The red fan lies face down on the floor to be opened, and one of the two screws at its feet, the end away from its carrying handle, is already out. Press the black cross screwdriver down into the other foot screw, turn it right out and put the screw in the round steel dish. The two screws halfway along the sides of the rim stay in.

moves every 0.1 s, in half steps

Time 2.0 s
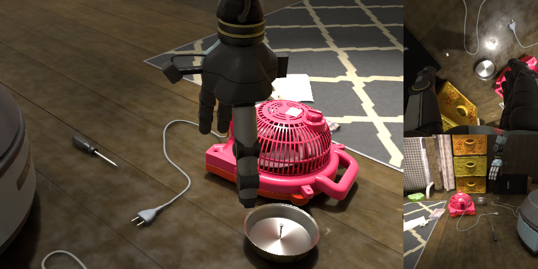C532 R513600393499600500486500599152t500408676i530590678m500590678r470590678e457429400

hold
Ri500503499r500503499
Ri500513494r500513494
Ri500520490r500520490
Ri500528483r500528483
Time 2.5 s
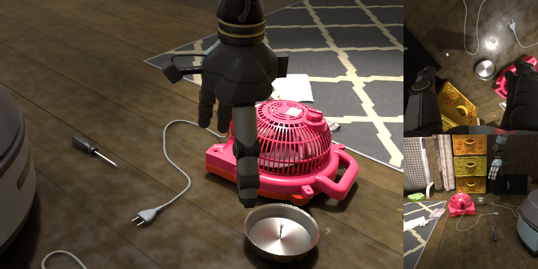C532 R513600394499600500486500599152t500408676i530606671m500590678r470606671e457429400

Ri500521485r500521485
Ri500511491r500511491
Ri500505496r500505496
hold
Ri500507494r500507494
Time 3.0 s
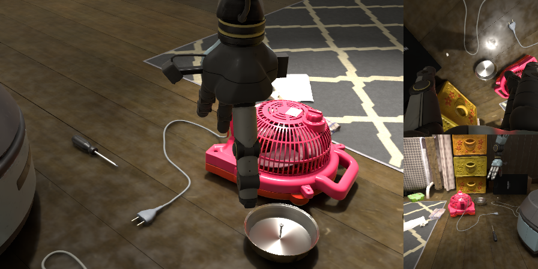C532 R513600394499600500486500599152t500407676i530620661m500590678r470620661e457429400

R494504507500502500500t500504500m500497500
R485508519500504500500t500507500i500503497m500493500r500503497
R470518540500508500500t500510500m500490500
R454530561500514500500t500510499m500490499
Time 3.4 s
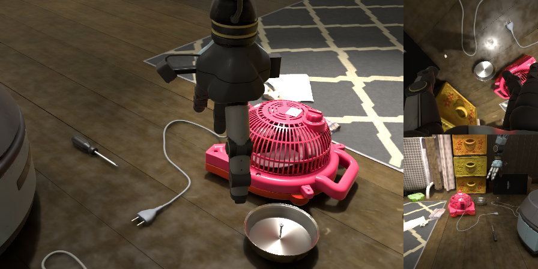C532 R509602398500600500489500599145t500414676i530624658m500583679r470624657e458429403

R444538577500518500500t500510499m500490499
R439540584500520500500t500508500m500490500
R436540585500520500500t500507500m500490500
R436542585500520500500t500506500m500489500
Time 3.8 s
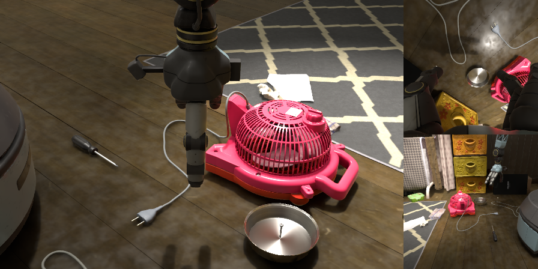C532 R497610414500600500503500600122t500425676i530625657m500570678r470625657e462430416

R436540585500520500500t500507500m500489500
R436540585500518500500t500507500m500489500
R438542588500518500500t500508500m500489500
R438542588500520500500t500508500m500489500
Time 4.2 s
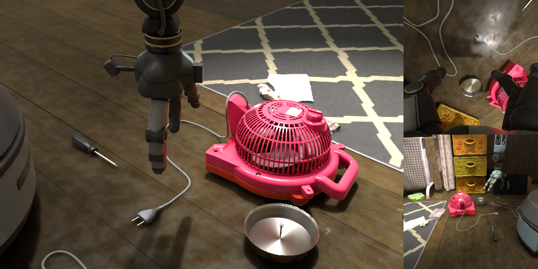C532 R483619432500600500517500598101t500432676i530625657m500556678r470625657e466435432

R436540585500520500500t500509499m500488500
R434542585500518500500t500509499m500488500
R436542585502518500500t500509500m500488500
R438542586502520500500t500509500m500489500
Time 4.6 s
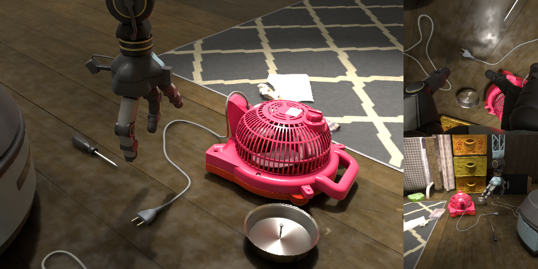C532 R470628450500600500531500595077t500442676i530625657m500542678r470625657e468443449

R440540586500520500500t500509500m500490500e504542569
R441540591500518500500t500510500m500495500e501544574
R447540590500518500500t500511500m500496500
R452540595502520500500t500512500
